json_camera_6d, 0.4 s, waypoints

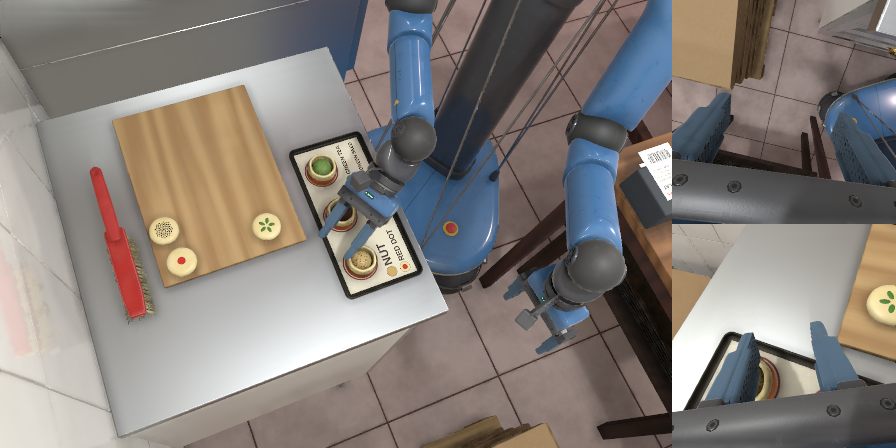R 4 31 1093, -56 77 31, -77 -62 16, 49. L 331 165 1059, -15 48 87, -42 -82 38, 94. Base. Camera 1986, 10 -37 -92
{"right": {"position": [0.004, 0.031, 1.093], "rotation": [-0.318, 0.144, -0.937, -0.766, -0.622, 0.164], "gripper": 0.049}, "left": {"position": [0.331, 0.165, 1.059], "rotation": [-0.896, 0.306, -0.321, -0.418, -0.824, 0.381], "gripper": 0.094}, "base": [0.000, 0.000, 0.000]}

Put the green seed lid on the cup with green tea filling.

{"right": {"position": [-0.079, -0.004, 1.095], "rotation": [-0.320, 0.164, -0.933, -0.777, -0.609, 0.160], "gripper": 0.065}, "left": {"position": [0.331, 0.164, 1.059], "rotation": [-0.896, 0.306, -0.321, -0.418, -0.824, 0.382], "gripper": 0.094}, "base": [0.000, 0.000, 0.000]}
